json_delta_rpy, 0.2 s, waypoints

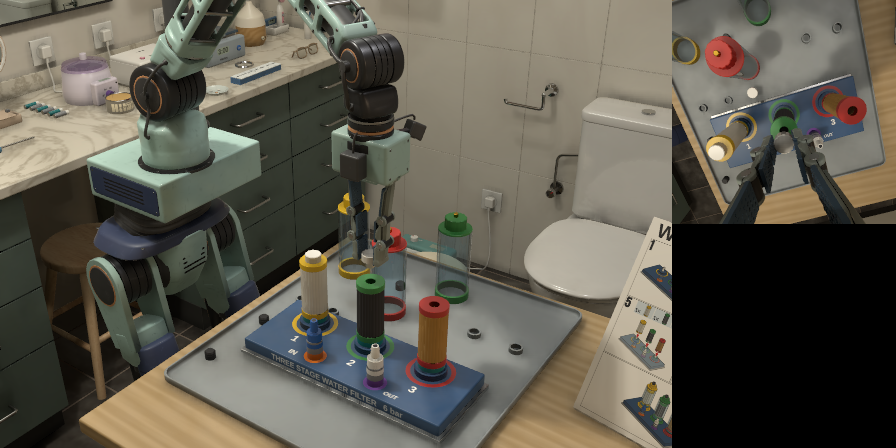R 574 -110 214, 0 0 -100, 100 -1 0, 24. Base. Camera 1167 -946 794, -55 70 -47, 79 61 -2

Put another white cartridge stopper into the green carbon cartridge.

{"arm": {"position": {"x": 0.0, "y": 0.0, "z": -12.0}, "grip": 0.11}, "base": {"forward": -0.1, "left": 0.0, "turn_left": 0.0}}
